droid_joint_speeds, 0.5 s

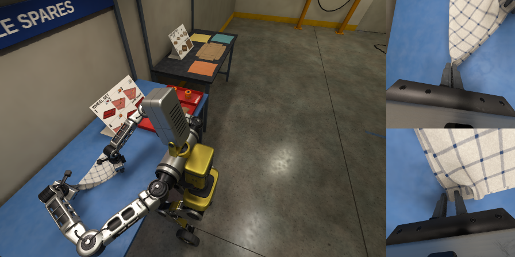R joints 116 -15 -120 76 -57 66 25, 403 116 13, 6 -3 -100, 79 -62 7, 19. L joints 93 68 -86 88 -71 70 -77, 522 327 87, 33 -43 -84, -93 -1 -36, 2. Torso joints 313. Base. Camera -219 475 1005, 25 -63 -74, -93 -37 0

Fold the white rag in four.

[0.00, 0.01, 0.00, 0.00, 0.00, 0.00, -0.01, 0.90, 0.00, 0.00, 0.00, 0.00, 0.00, 0.00, 0.00, 0.97, 0.000, 0.000, 0.000, 0.000]
